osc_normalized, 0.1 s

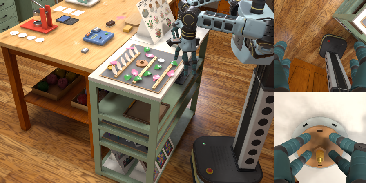R 360 -461 913, 5 4 -100, 72 -70 0, 31, tips 19 -24 131, 19 23 131, -19 24 131, -19 -24 131. L 431 348 1190, 0 0 -100, 24 -97 0, 112, tips 19 66 131, 19 -66 131, -19 -66 131, -19 66 131. Base. Camera 632 1559 1918, 0 -81 -59, -100 -2 3

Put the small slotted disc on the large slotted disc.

[0.058, 0.068, 0.063, 0.000, -0.001, -0.013, 0.44, 0.000, -0.007, -0.003, 0.000, 0.008, -0.002, 0.000, 0.000, 0.000, 0.000, 0.000, 0.000, 0.000, 0.000, 0.000, 0.000, 0.000, 0.000, -1.00, 0.000, 0.000, 0.000, 0.000, 0.000, 0.000, 0.000, 0.000, 0.000, 0.000, 0.000, 0.000, 0.000, 0.000, 0.000]
